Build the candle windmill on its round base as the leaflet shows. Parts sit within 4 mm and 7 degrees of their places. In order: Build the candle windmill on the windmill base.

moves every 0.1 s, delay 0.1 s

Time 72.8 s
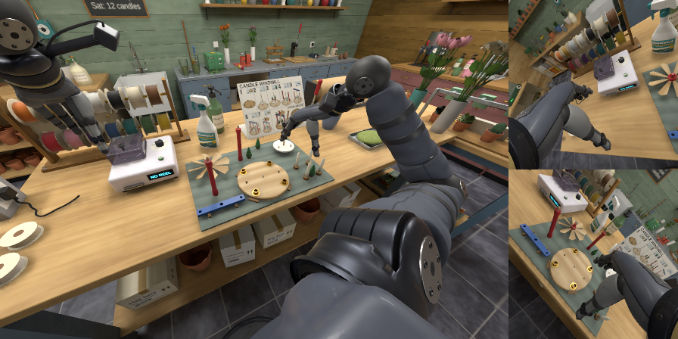C542 R535572354500600500430500572096t515488623i521606624m504606625r487607622l472604602e606576313 L418549328500600500570500428096t515512623i521394624m504394625r487393622l472396602e398528243 E456542

hold
B500500498
B500500494
B500500487
B500500479
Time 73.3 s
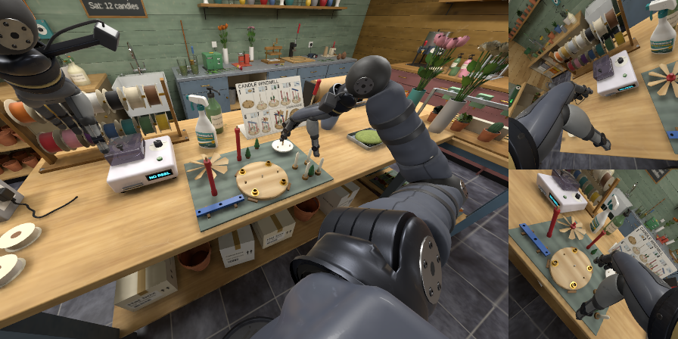C542 R535572354500600500430500572096t515488623i521606624m504606625r487607622l472604602e606576313 L418549328500600500570500428096t515512623i521394624m504394625r487393622l472396602e398528242 E456542

R501500500 B500500473
B500500467
R501500500 L501500500 B500500462
L501500500 B500500456
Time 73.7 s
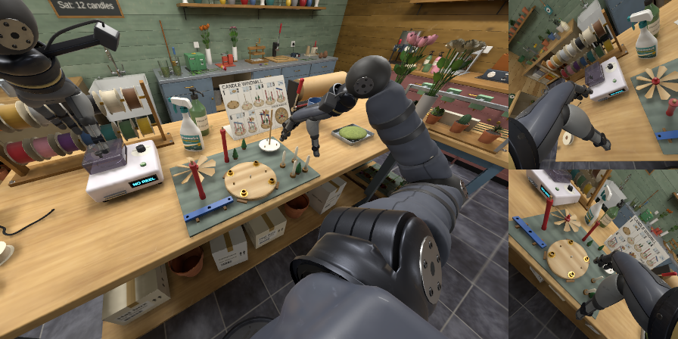C542 R535572354500600500430500572096t515488623i521606624m504606625r487607622l472604602e605576314 L418549328500600500570500428096t515512623i521394624m504394625r487393622l472396602e398528241 E456542

B500500450
R501500499 B500500445
B500500441
L501499500 B500500436
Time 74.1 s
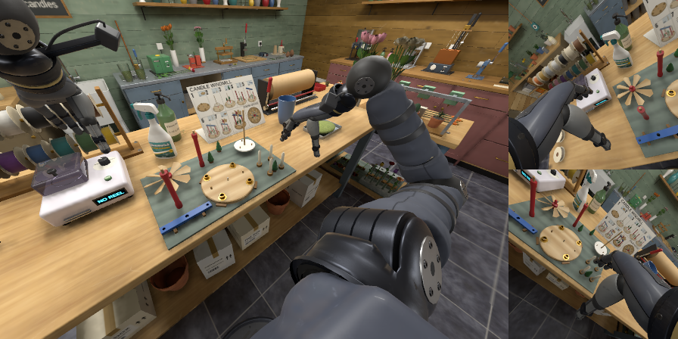C542 R535572354500600500430500572096t515488623i521606624m504606625r487607622l472604602e604576315 L418549328500600500570500428096t515512623i521394624m504394625r487393622l472396602e398528240 E456542

B500500432
B500500428
R501500500 B500500425
B500500422
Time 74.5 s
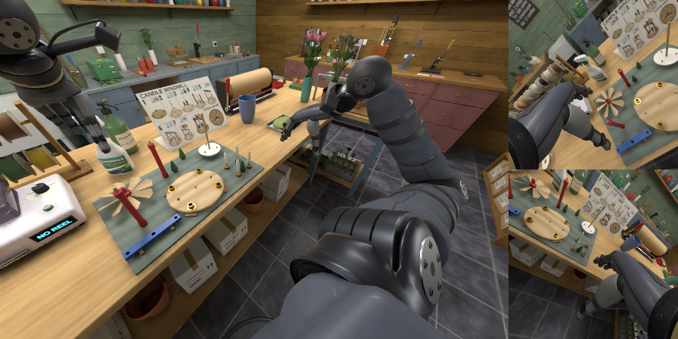C542 R535572354500600500430500572096t515488623i521606624m504606625r487607622l472604602e603576315 L418549328500600500570500428096t515512623i521394624m504394625r487393622l472396602e398528240 E456542

B500500421
L500500500 B500500419
R500499499 B500500417
B500500416
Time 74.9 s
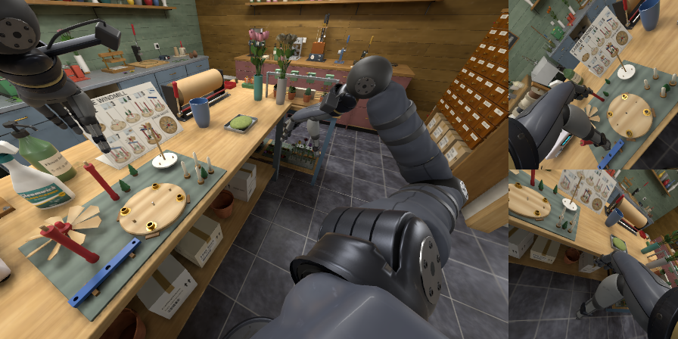C542 R535572354500600500430500572096t515488623i521606624m504606625r487607622l472604602e603577315 L418549328500600500570500428096t515512623i521394624m504394625r487393622l472396602e398528239 E456542

B500500416
B500500416
B500500417
B500500419
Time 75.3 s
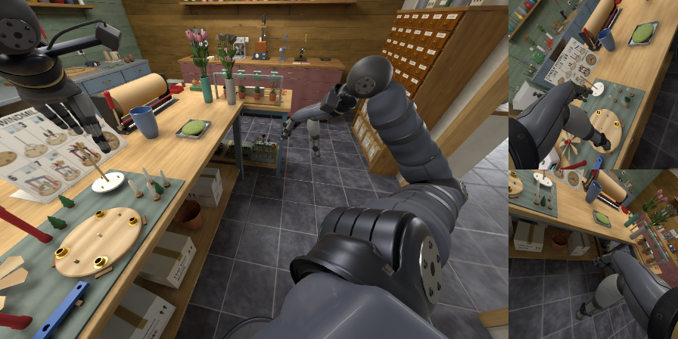C542 R535572354500600500430500572096t515488623i521606624m504606625r487607622l472604602e603576315 L418549328500600500570500428096t515512623i521394624m504394625r487393622l472396602e398528239 E456542

B500500421
B500500423
B500500425
B500500429
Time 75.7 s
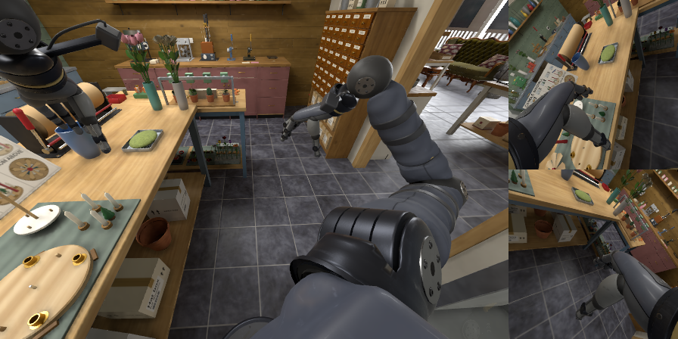C542 R535572354500600500430500572096t515488623i521606624m504606625r487607622l472604602e603577315 L418549328500600500570500428096t515512623i521394624m504394625r487393622l472396602e398528240 E456542

B500500433
B500500437
B500500441
B500500447
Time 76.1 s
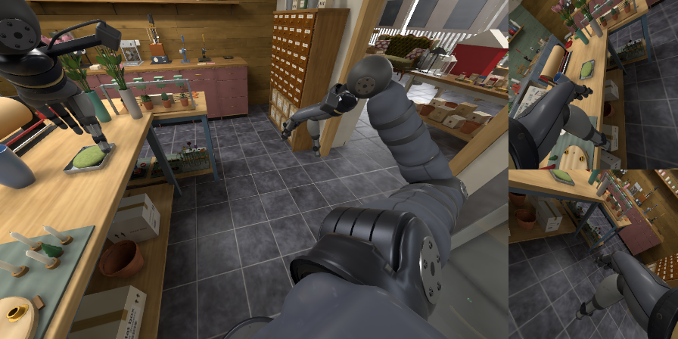C542 R535572354500600500430500572096t515488623i521606624m504606625r487607622l472604602e604577315 L418549328500600500570500428096t515512623i521394624m504394625r487393622l472396602e398528240 E456542

R499500500 B500500452
L499500499 B500500458
B500500463
L499500499 B500500469
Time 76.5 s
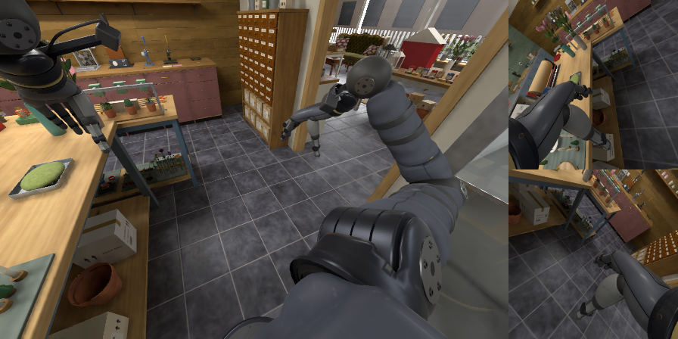C542 R535572354500600500430500572096t515488623i521606624m504606625r487607622l472604602e605576314 L418549328500600500570500428096t515512623i521394624m504394625r487393622l472396602e398528241 E456542

B500500475
L499500499 B500500482
R498499500 B500500489
L499500499 B500500495
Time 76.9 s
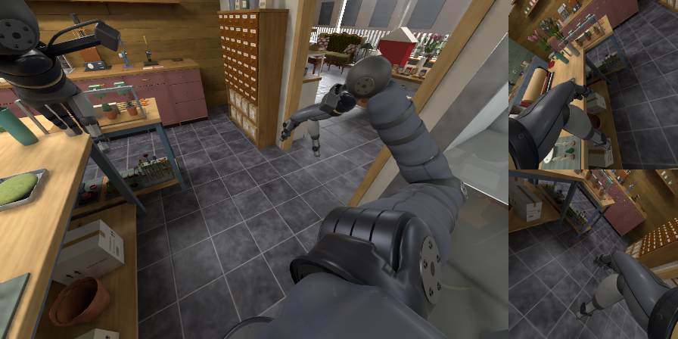C542 R535572354500600500430500572096t515488623i521606624m504606625r487607622l472604602e605576313 L418549328500600500570500428096t515512623i521394624m504394625r487393622l472396602e398528242 E456542

B504500499
L499500499 B514500500
B526500500
R497502503 B537500500
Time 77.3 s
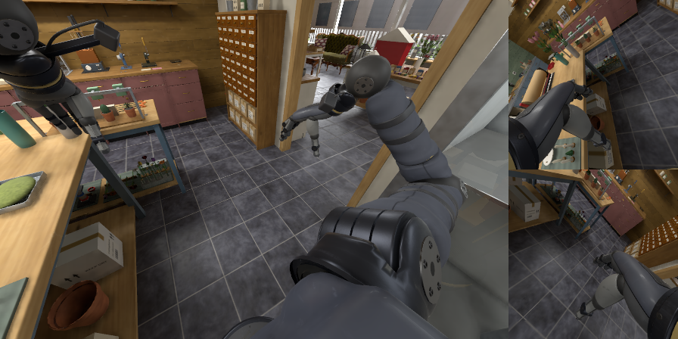C542 R534571355500600500430499572096t515488623i521606624m504606625r487607622l472604602e606576313 L417548328500600500570501428096t515512623i521394624m504394625r487393622l472396602e398528243 E456542

B546500500
B554500500
B560500500
B563500500
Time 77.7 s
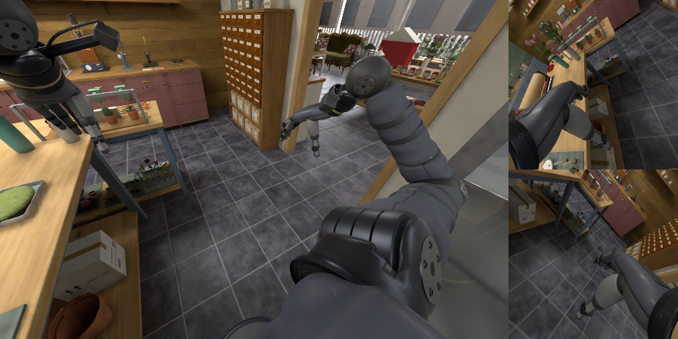C542 R535572354500600500430500572096t515488623i521606624m504606625r487607622l472604602e608576311 L417549328500600500570500428096t515512623i521394624m504394625r487393622l472396602e400528240 E456542

B564500499
B564500499
B562500499
B557500500
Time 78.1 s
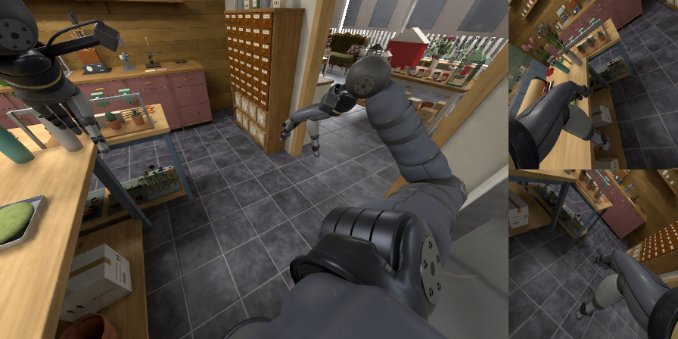C542 R535572354500600500430500572096t515488623i521606624m504606625r487607622l472604602e609576310 L418549328500600500570500428096t515512623i521394624m504394625r487393622l472396602e401528240 E456542

B549500500
B540500500
B531500500
B520500500
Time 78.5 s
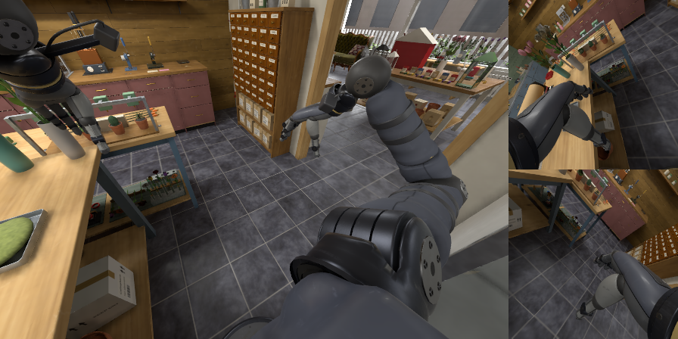C542 R535572354500600500430500572096t515488623i521606624m504606625r487607622l472604602e608576311 L418549327500600500570500428096t515512623i521394624m504394625r487393622l472396602e400528241 E456542

B509500500
B501500503
B499500510
B499500518
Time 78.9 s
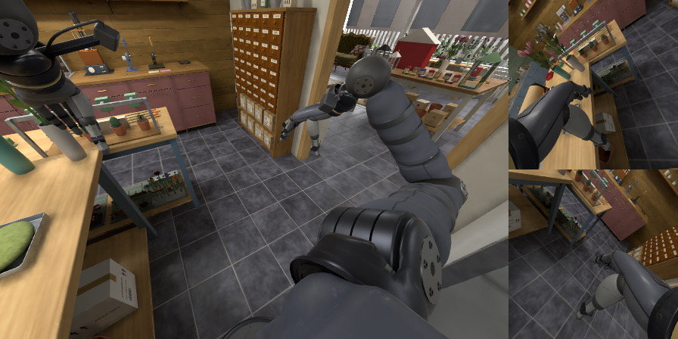C542 R535572354500600500430500572096t515488623i521606624m504606625r487607622l472604602e606576312 L418549328500600500570500428096t515512623i521394624m504394625r487393622l472396602e398528243 E456542

B500500526
R496500501 L496501501 B500500533
B501500541
B500500547
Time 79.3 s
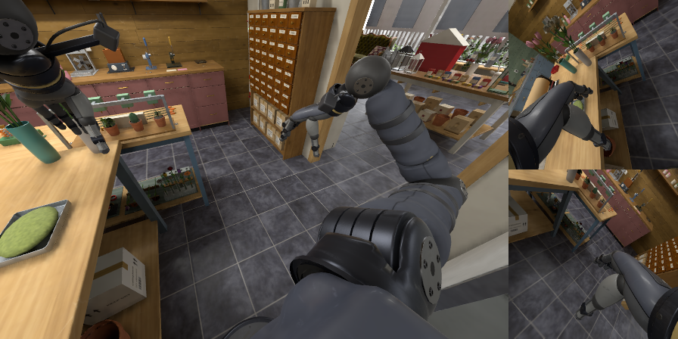C542 R534572354500600500430500572096t515488623i521606624m504606625r487607622l472604602e608576311 L417549327500600500570500428096t515512623i521394624m504394625r487393622l472396602e399528244 E456542

L500499498 B500500553
B500500558
R499500500 L499500499 B500500563
B500500568
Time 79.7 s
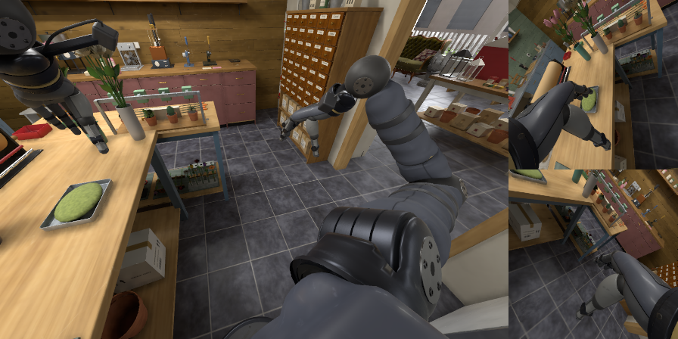C542 R534572354500600500430500572096t515488623i521606624m504606625r487607622l472604602e608576311 L417548327500600500570500428096t515512623i521394624m504394625r487393622l472396602e399528245 E456542

B500500573
B500500576
B500500578
L500500499 B500500580
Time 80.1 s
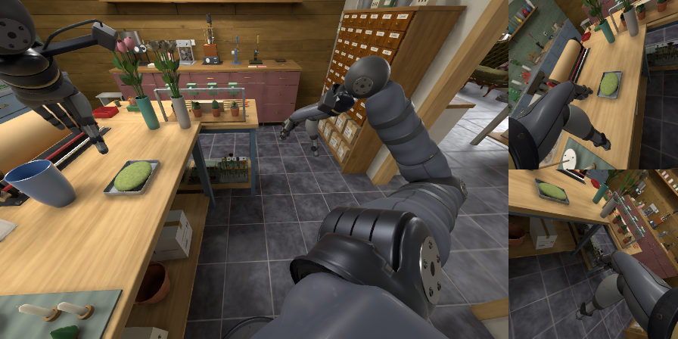C542 R534572354500600500430500572096t515488623i521606624m504606625r487607622l472604602e609576310 L417549327500600500570500428096t515512623i521394624m504394625r487393622l472396602e399528246 E456542

B500500582
B500500583
B500500583
R499499499 B500500582
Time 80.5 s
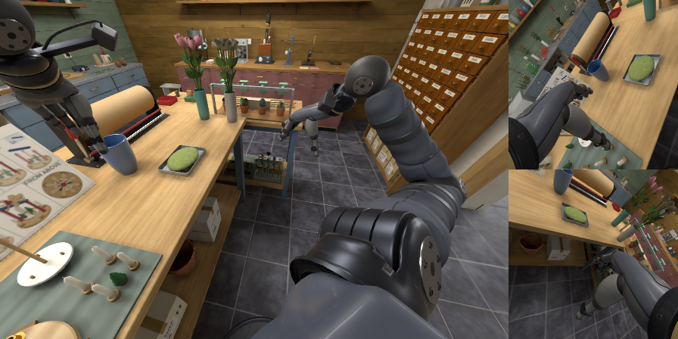C542 R534572354500600500430500572096t515488623i521606624m504606625r487607622l472604602e609576310 L417549327500600500570500428096t515512623i521394624m504394625r487393622l472396602e399528246 E456542

B500500580
B500500577
R501500500 B500500574
B500500571
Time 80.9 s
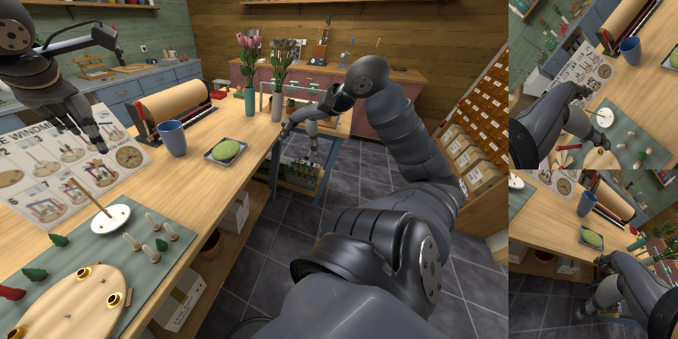C542 R534572354500600500430500572096t515488623i521606624m504606625r487607622l472604602e609576311 L417549327500600500570500428096t515512623i521394624m504394625r487393622l472396602e399528245 E456542

B500500566
B500500561
B500500556
B500500550
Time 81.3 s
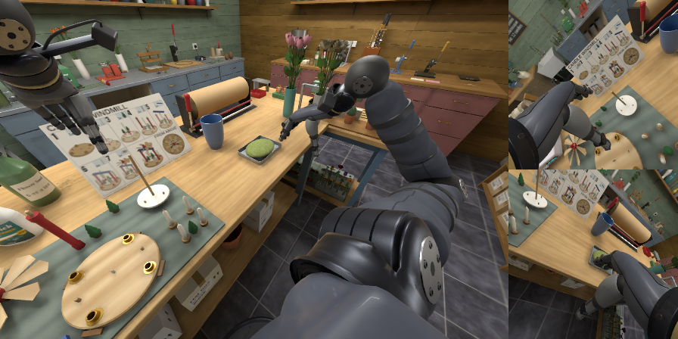C542 R534572355500600500430500572096t515488623i521606624m504606625r487607622l472604602e608576311 L417549327500600500570500428096t515512623i521394624m504394625r487393622l472396602e399528245 E456542

R501500499 L501500500 B500500543
B500500537
B500500530
R501500500 L501499500 B500500522
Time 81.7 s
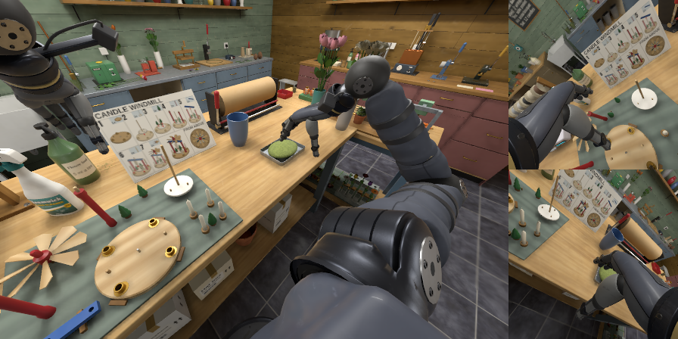C542 R534572354500600500430500572096t515488623i521606624m504606625r487607622l472604602e607576312 L417549327500600500570500428096t515512623i521394624m504394625r487393622l472396602e398528244 E456542

B500500514
R502500500 L502500501 B500500507
L501500501
hold
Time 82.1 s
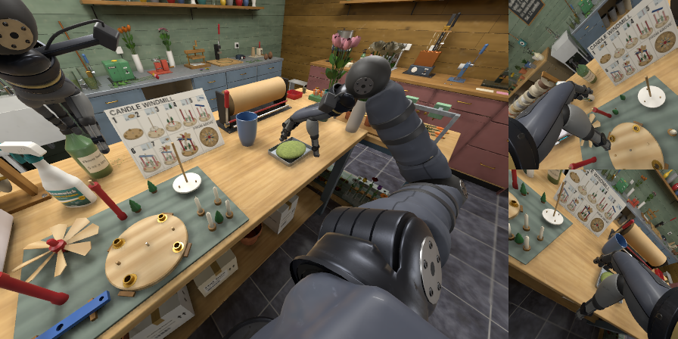C542 R535572354500600500430500572096t515488623i521606624m504606625r487607622l472604602e606576313 L418549328500600500570500428096t515512623i521394624m504394625r487393622l472396602e398528243 E456542

hold
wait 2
Lr500504501
Li501500500m501500500r500524499l501512505
Li502500500m502500500r501558481l504543504
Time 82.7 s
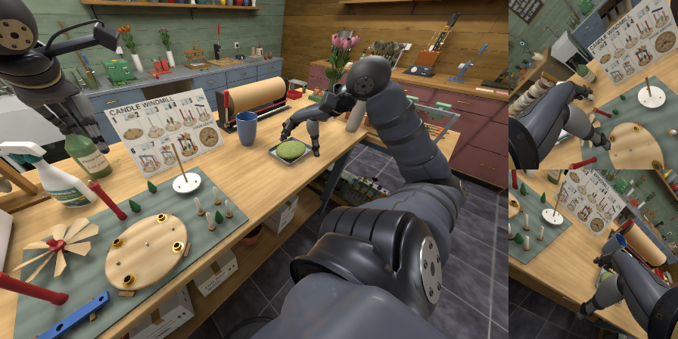C542 R535572354500600500430500572096t515488623i521606624m504606625r487607622l472604602e606576313 L417549328500600500570500428096t515512623i521394624m504394625r487394622l472396602e398528243 E456542

Li502500500r502560455l507563481
Lr503539449l506550456
Ll503523457
Li501500500r501501488l500502475
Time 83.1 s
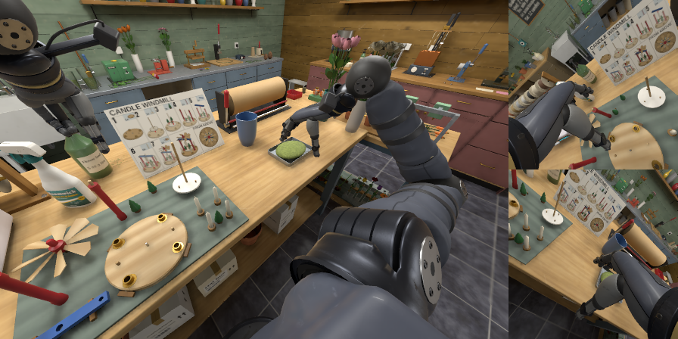C542 R535572354500600500430500572096t515488623i521606624m504606625r487607622l472604602e606576313 L417549328500600500570500428096t515512623i523394624m506394625r489460582l478459586e398528243 E456542

Lr500501497l500500494
Lr500499496l500499496
Rr500497501
Ri501500500m501500500r500476499l501488505 Lr500499498l501500498
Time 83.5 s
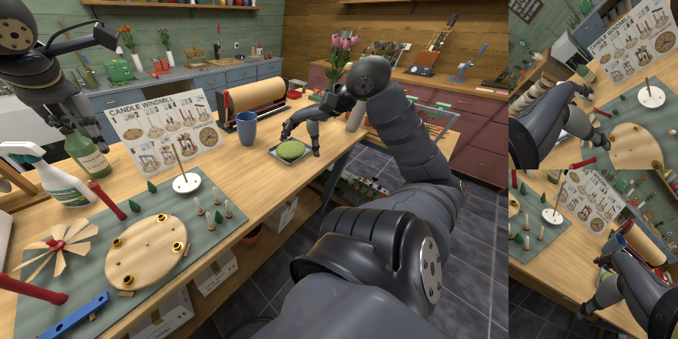C542 R535572354500600500430500572096t515488623i521606624m504606625r487607622l472604602e606576313 L417549328500600500570500428096t515512623i524395624m506394625r490461568l478462562e398528243 E456542

Ri502500500m502500500r501442481l505457504 Ll501500500
Rr502440455l507437481
Ri502500500r502461450l505449456
Rl503477458
